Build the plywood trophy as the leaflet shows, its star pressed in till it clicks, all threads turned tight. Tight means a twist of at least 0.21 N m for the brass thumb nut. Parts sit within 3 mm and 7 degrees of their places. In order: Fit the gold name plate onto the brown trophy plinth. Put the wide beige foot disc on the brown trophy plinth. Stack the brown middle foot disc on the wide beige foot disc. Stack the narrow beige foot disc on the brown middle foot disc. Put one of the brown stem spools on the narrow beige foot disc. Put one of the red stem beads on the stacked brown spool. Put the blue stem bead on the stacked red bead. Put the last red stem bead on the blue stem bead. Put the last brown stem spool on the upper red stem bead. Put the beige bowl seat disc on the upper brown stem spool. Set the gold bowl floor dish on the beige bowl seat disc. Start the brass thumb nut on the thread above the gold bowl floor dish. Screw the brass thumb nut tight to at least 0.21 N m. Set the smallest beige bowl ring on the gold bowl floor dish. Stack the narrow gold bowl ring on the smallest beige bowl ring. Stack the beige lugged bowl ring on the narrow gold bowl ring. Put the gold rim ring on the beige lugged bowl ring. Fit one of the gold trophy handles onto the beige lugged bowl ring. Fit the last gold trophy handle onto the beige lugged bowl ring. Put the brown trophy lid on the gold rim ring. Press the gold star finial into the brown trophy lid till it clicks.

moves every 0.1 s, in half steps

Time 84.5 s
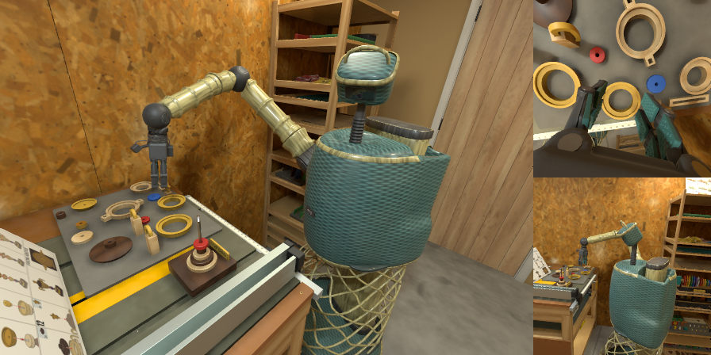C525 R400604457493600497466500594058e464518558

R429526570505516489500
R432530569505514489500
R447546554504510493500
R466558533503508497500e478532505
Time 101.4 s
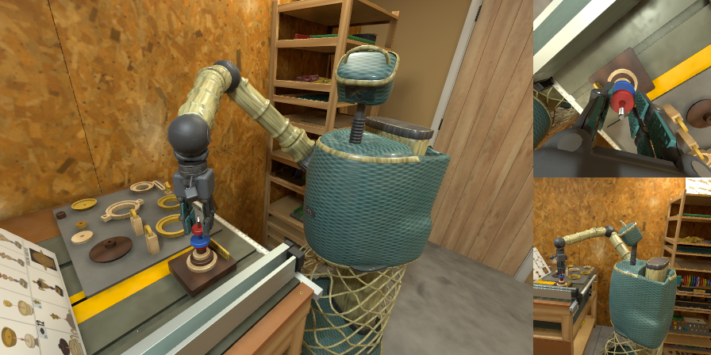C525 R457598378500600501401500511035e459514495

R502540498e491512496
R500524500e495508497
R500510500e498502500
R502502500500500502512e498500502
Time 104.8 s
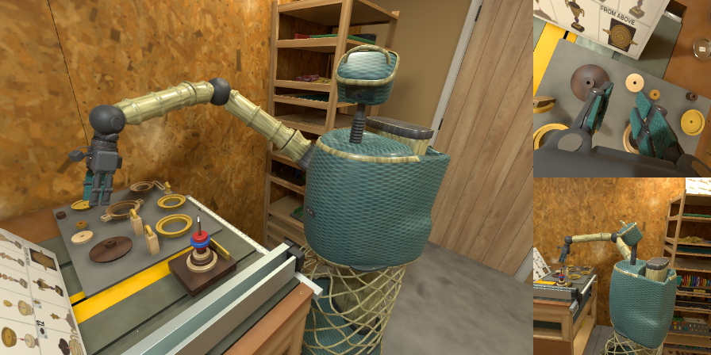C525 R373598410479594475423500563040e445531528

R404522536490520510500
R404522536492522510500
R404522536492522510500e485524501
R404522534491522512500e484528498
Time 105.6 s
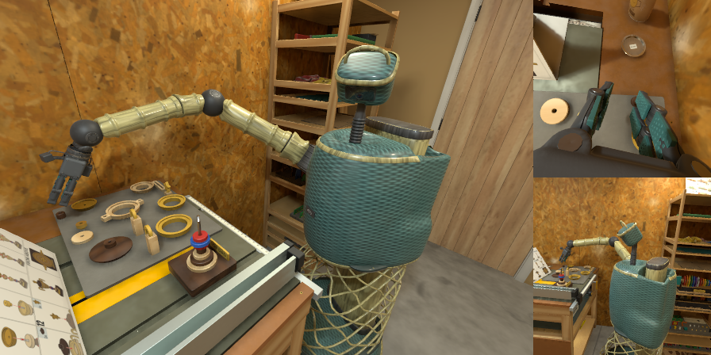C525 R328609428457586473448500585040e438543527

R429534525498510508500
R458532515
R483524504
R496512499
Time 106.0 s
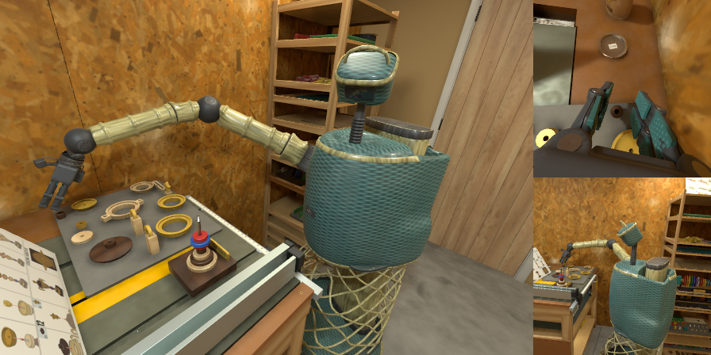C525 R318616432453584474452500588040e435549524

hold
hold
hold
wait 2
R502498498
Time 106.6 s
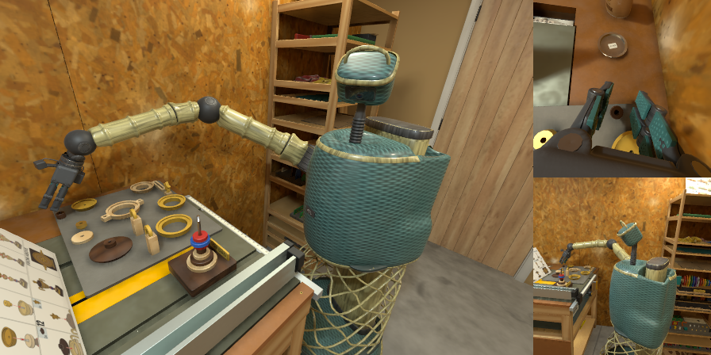C525 R317617432453584475452499588040e435549524

R502496498
hold
hold
R500500498
R500502498
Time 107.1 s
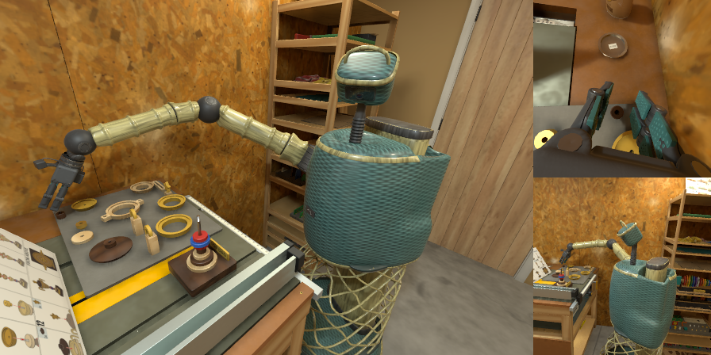C525 R317617432453584475452499588040e435549524

R502512498
R502524500500502500500
R500536500
R500540498
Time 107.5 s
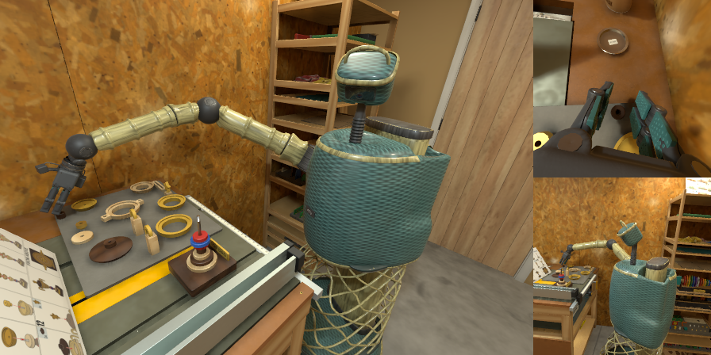C525 R318622432452584475453499588040e435550523

R500532498e493520505
R502520500e495514505
hold
hold
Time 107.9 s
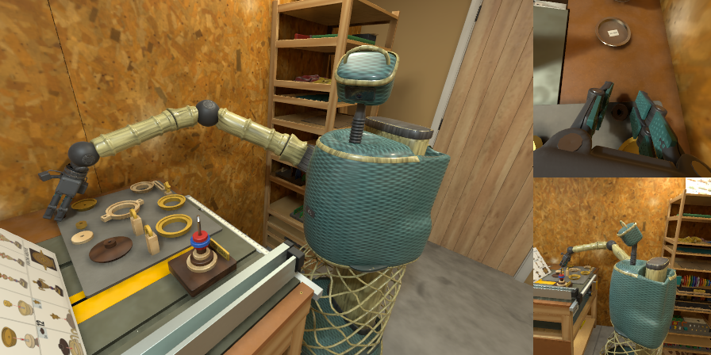C525 R318627432452584475453499588040e434553524

hold
R500500500500500500460
hold
hold
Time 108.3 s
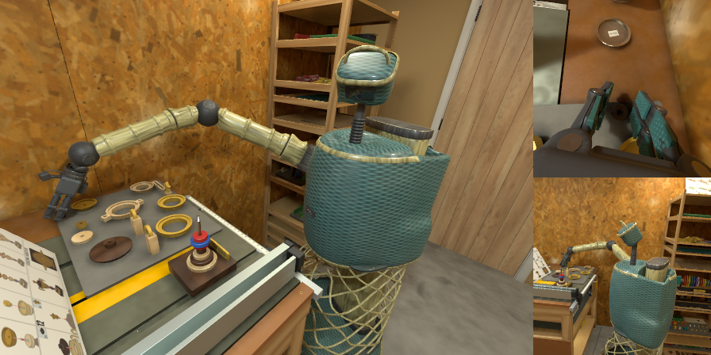C525 R318627432452584475453499588040e434553524

hold
hold
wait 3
R500498498
hold
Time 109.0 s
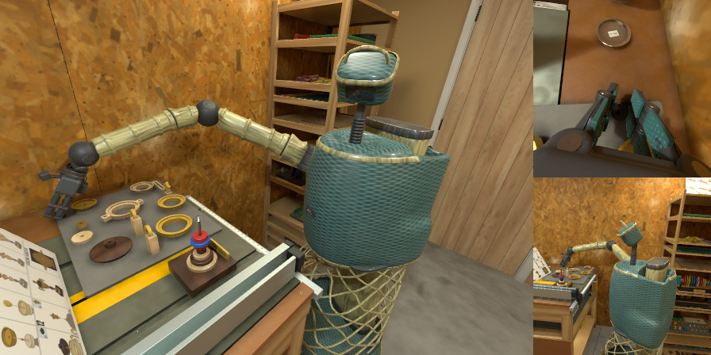C525 R318627432452584475453499588024e434553524

hold
hold
R502486498
R507470497
R529452490500498500500
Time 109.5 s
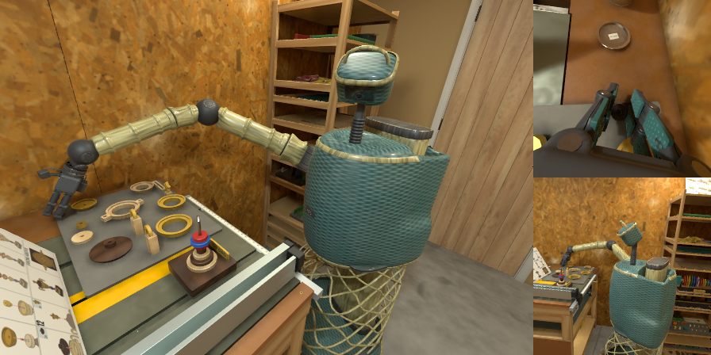C525 R318625432452584475453499588024e434551524

R554442479500496500500
R574438469500494500500
R588446464500492498500e528448523
R594454463500492498500e527454524
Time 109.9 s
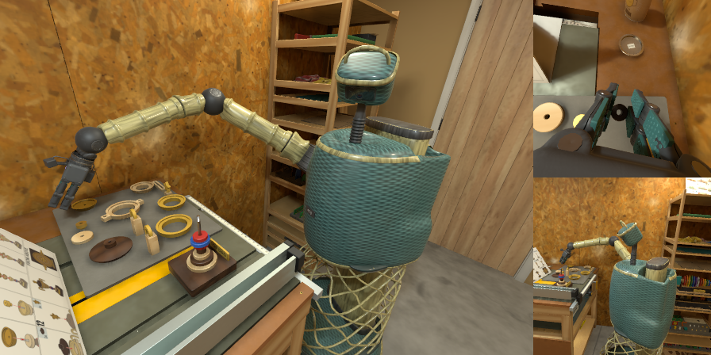C525 R333611425453584473449499586024e440539528

R594460463500490498500
R599462460500490498500
R599464458500490498500e530458513
R601466459500490500500e528462512
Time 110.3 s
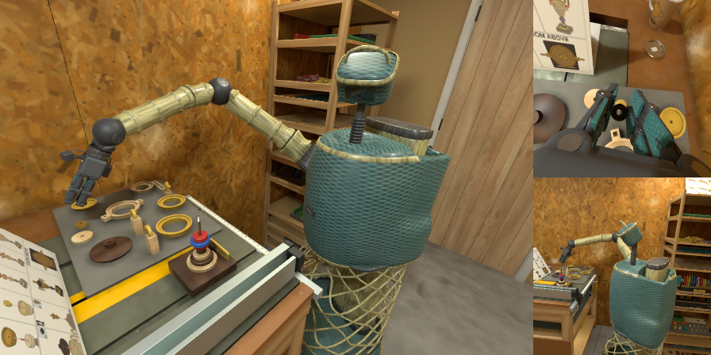C525 R354603417455584469443499582024e447529531

R599470460500488498500
R599470458500488498500
R602470457500490498500e526464502
R601470459500490500500e526466502
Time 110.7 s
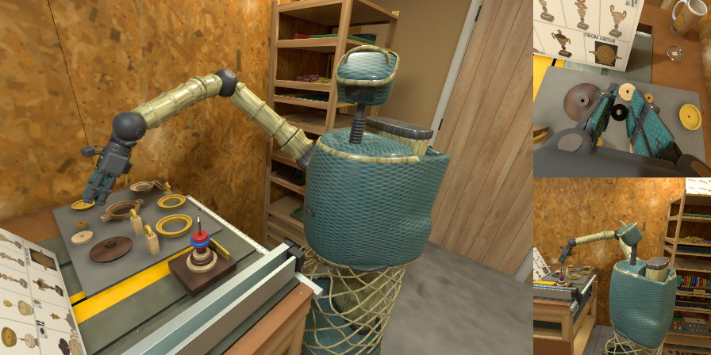C525 R376596408458584466437499577024e453520532

R601472461500488500500e527468500
R601474459500488498500e526468495
R601474459500490498500e525468491
R601474459500490498500e527468490
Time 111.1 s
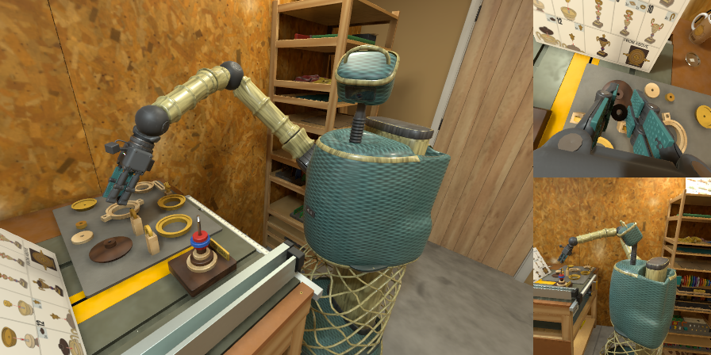C525 R398590400460584463431499572024e460513531

R601474459500490498500e527472488
R599472458498490498500e526472485
R601474459500490500500e526470483
R601476459500488500500
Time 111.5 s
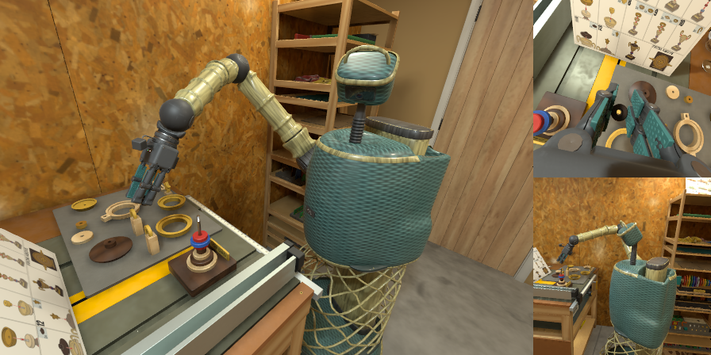C525 R420584391463584460426500567024e466506528

R601478459500488498500
R601478459500490498500
R601480459500490500500e526474473
R595484462e524478473
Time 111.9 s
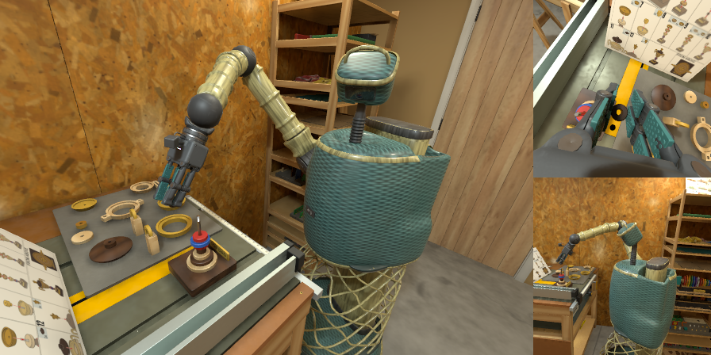C525 R439580383466584457421500562024e473499522

R581490467498496498500
R559498474498496498500
R536504485
R515506495
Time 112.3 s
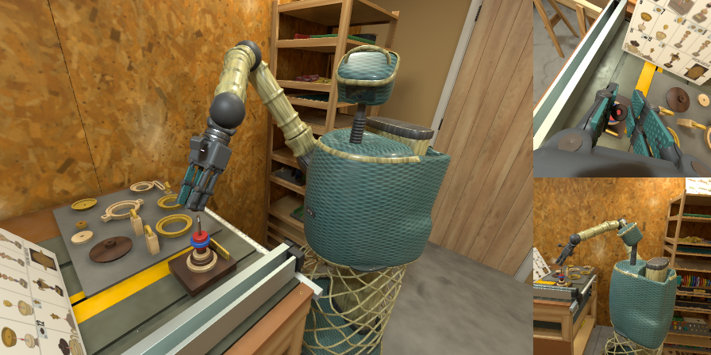C525 R456579376468584456419500559024e477495517

R502502498
hold
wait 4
R500502500
hold
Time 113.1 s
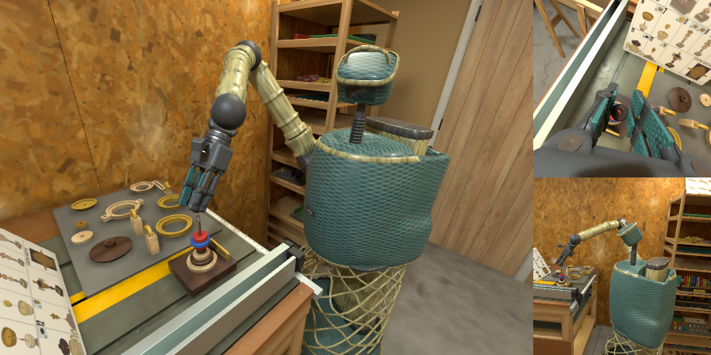C525 R456579376468584456419501559024e477495517

R500500500
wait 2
R502506502502500502500
R502514502503500503500
R502518500
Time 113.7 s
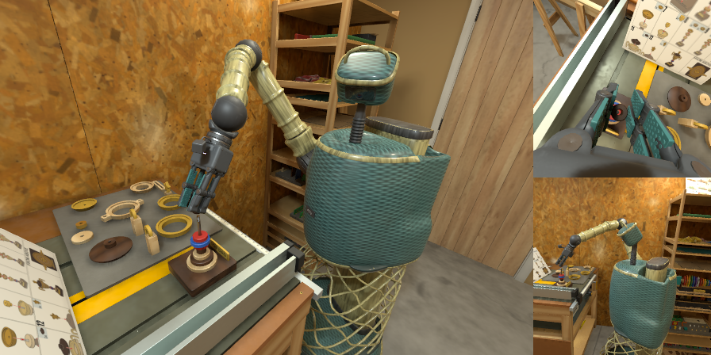C525 R456581377467584457419499559024e478495516

R500516500
R500516500
R500518500
R500530500e492504490
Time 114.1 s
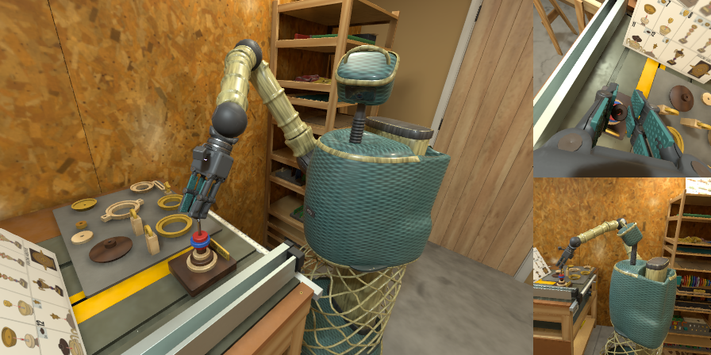C525 R456584377467584457419499559024e478494514

R500542498e491506486
R500552498e492506480
R502550500502500500500
R500536500
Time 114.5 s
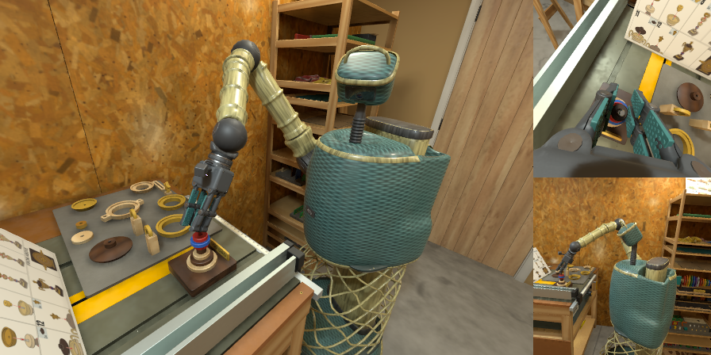C525 R456595376467584457419498559024e477496510

R500520500
R500508500
R500502500500500500512
hold
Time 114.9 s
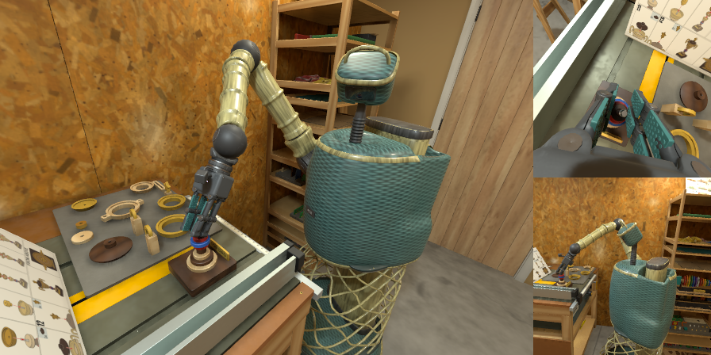C525 R456597376467584457419498559024e477496509

hold
hold
hold
hold
R505490505
